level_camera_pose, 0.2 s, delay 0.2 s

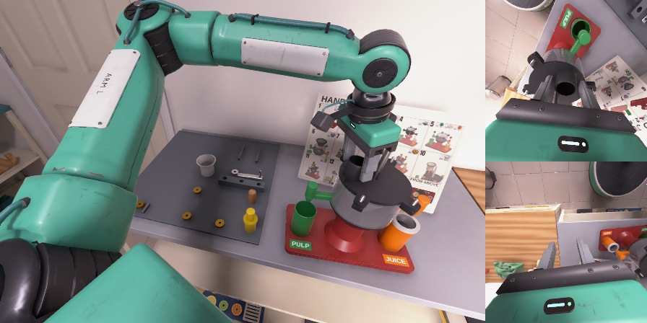R 604 205 82, 0 100 0, -99 0 11, 43. L 237 299 343, 20 98 3, -17 0 99, 54. Base. Head 36 40. Camera 566, 0 64 76, 100 0 0
R651551270500600500401500511043 L559575336520598503483500599054 B500500500 E500500

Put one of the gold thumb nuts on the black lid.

L558570336520598503483500599054
